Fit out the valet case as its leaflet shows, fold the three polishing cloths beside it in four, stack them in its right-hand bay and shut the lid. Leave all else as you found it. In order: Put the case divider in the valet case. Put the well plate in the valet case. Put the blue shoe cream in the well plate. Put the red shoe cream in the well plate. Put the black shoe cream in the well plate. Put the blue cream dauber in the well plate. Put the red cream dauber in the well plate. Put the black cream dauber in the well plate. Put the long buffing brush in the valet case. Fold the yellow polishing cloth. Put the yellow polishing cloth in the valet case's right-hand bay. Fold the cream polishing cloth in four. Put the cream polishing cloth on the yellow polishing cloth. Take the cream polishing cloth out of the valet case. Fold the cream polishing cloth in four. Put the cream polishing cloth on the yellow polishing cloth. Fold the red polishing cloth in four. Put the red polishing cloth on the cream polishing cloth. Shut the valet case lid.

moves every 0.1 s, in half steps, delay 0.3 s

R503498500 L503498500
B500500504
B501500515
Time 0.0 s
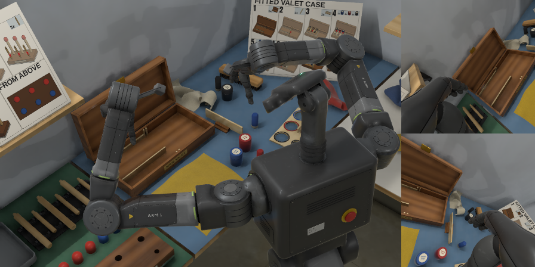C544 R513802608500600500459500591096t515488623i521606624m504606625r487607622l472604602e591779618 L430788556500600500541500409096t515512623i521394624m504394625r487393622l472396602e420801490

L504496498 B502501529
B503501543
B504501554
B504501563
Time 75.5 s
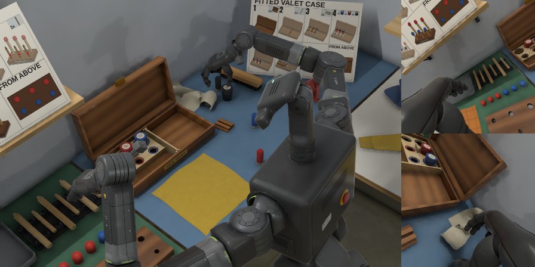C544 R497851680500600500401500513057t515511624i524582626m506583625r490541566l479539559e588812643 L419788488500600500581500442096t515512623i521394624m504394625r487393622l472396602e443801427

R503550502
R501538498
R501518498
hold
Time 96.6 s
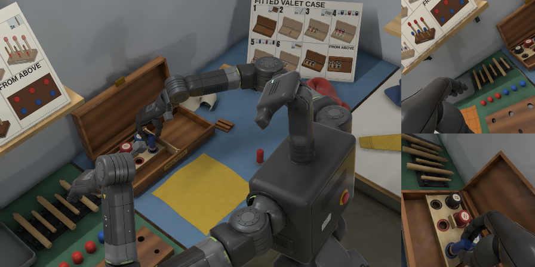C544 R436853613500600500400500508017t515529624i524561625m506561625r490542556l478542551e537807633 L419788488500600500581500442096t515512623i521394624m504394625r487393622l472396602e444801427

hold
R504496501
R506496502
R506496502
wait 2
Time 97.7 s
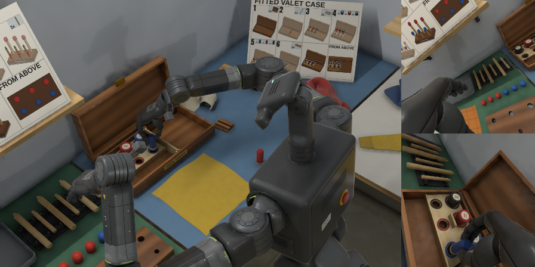C544 R437853613500600500400500508017t515529624i524561625m506561625r490542556l478542551e537807633 L419788488500600500581500442096t515512623i521394624m504394625r487393622l472396602e444801427

R503512500
R503514500
R503514500
R503514500
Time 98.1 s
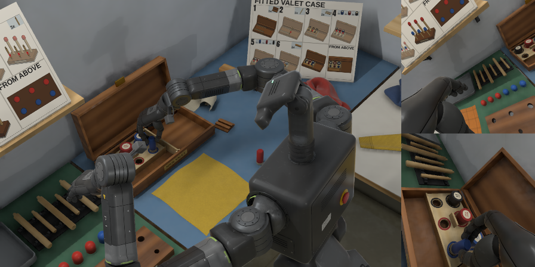C544 R437856613499600500400499509017t515529624i524561625m506561625r490542556l478542551e537809634 L419788488500600500581500442096t515512623i521394624m504394625r487393622l472396602e444801427

R502512501
R502508501
R502504501
hold
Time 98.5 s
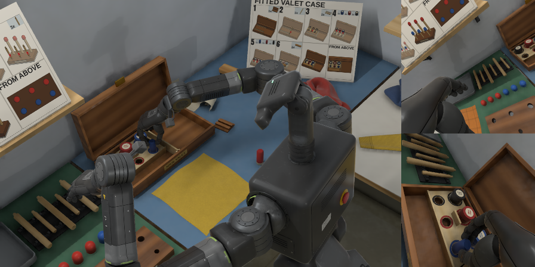C544 R437859613499600500400499509017t515529624i524561625m506561625r490542556l478542551e538811633 L419788488500600500581500442096t515512623i521394624m504394625r487393622l472396602e444801427

R504500501
hold
hold
hold
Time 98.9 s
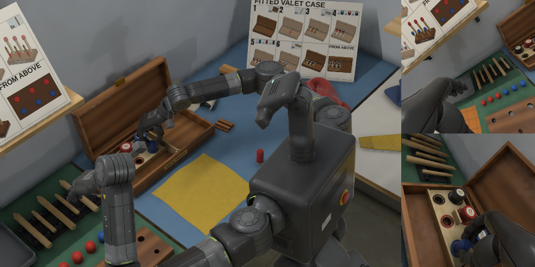C544 R437860613499600500400499509017t515529624i524561625m506561625r490542556l478542551e537811633 L419788488500600500581500442096t515512623i521394624m504394625r487393622l472396602e444801427

Rt500506499i500497500m500497499r500501500
Rt500499500i500499500m500499500r500500499
Ri500501500m500501500r500499500
Rt500499500i500502500m500502500r500499500
Rt500499500i500503500m500503500
Rt500498500i500503500m500503500r500501500
Rt500494500i500507500m500507500r500499502l500499503
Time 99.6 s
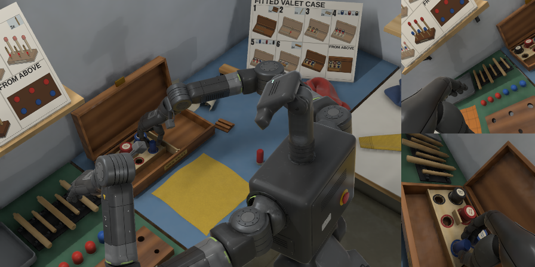C544 R437860613499600500400499509019t515527624i524561626m506561626r490542556l478542551e538811633 L419788488500600500581500442096t515512623i521394624m504394625r487393622l472396602e444801427

Rt500496500r500499506
Rt500498500r500499505l501498506
hold
Rr500501504l500500503
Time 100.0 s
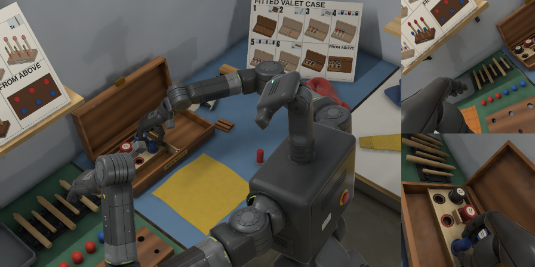C544 R437861613499600500400499509026t515525624i524566626m506566626r490541557l478541552e538811633 L419788488500600500581500442096t515512623i521394624m504394625r487393622l472396602e444801427

Rr500500504l500500502
Rr500500502l500500502
Rr500500502
Rr500500501
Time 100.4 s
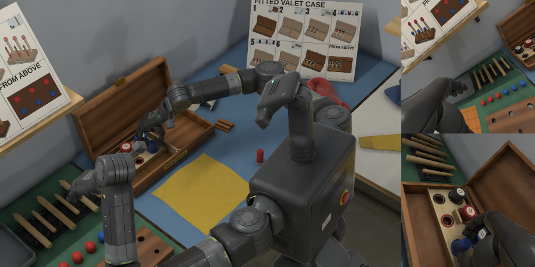C544 R437861613499600500400499509032t515523624i524570626m506570626r490540562l479540557e538811633 L419788488500600500581500442096t515512623i521394624m504394625r487393622l472396602e444801427

R503496500t500499500i500502500m500502500
R503482500
R503468500
R507450501500498500500
R516444500500494500500
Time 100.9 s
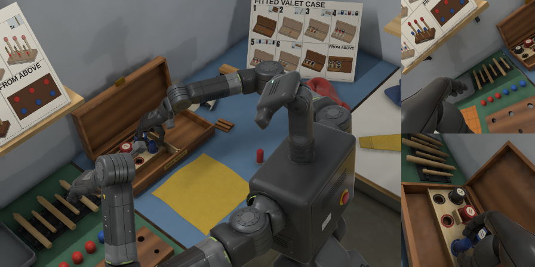C544 R437860613499600500400499509034t515522624i524571626m506571626r490540566l478539559e538811633 L419788488500600500581500442096t515512623i521394624m504394625r487393622l472396602e444801427

R538454500500488500500
R564468499500482500500e555484528
R582480499500478500500e568490530
R589488496498474499500e575496528
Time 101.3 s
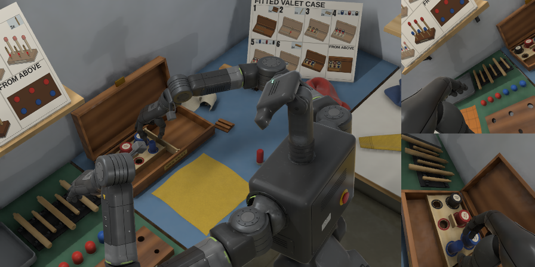C544 R439851613499600500400499506035t515522624i524572626m506572626r490540566l478539559e539808634 L419788488500600500581500442096t515512623i521394624m504394625r487393622l472396602e444801427

R592490496498472499500
R592492496500472497500
R594492497500472497500
R592492496498472499500
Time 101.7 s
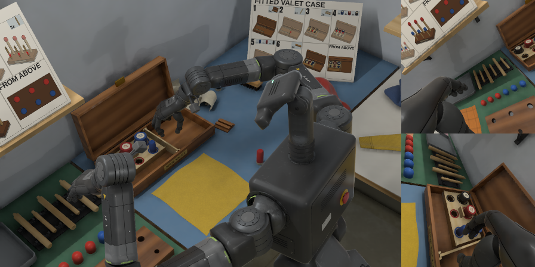C544 R455847613499600500401499490035t515522624i524572626m506572626r490540566l478539559e552806640 L419788488500600500581500442096t515512623i521394624m504394625r487393622l472396602e444801427

R591494495498474499500
R593496492498476499500
R591500488498478499500
R592504483500480500500
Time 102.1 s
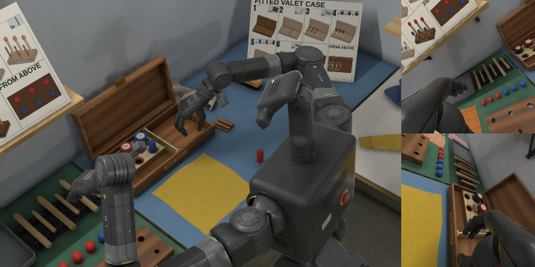C544 R474846612499600500405500470035t515522624i524572626m506572626r490540566l478539559e569806644 L419788488500600500581500442096t515512623i521394624m504394625r487393622l472396602e444801427

R590506479500482500500e583490491
R589510478500484497500
R589508478500484497500
R590510476498482499500
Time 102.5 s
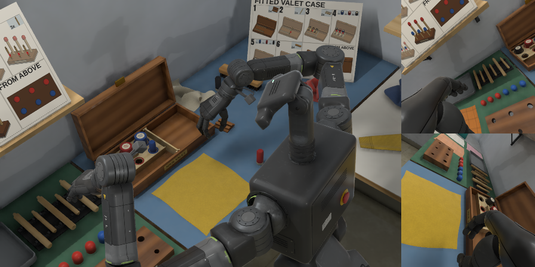C544 R493846609499600501410499456035t515522624i524572626m506572626r490540566l478539559e586806644 L419788488500600500581500442096t515512623i521394624m504394625r487393622l472396602e444801427

R589508478498484499500
R586510478498484499500
R579516481498484499500
R568526482498486499500
